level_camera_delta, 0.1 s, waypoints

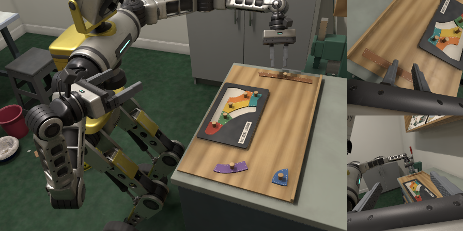R -184 473 674, 71 7 70, 70 -10 -71, 110. L 296 737 1054, -8 78 -62, -99 0 12, 32. Base. Camera 809, -8 66 74, 99 12 0

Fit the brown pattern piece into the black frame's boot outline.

R500500500 L522505517502494500500 B500500500
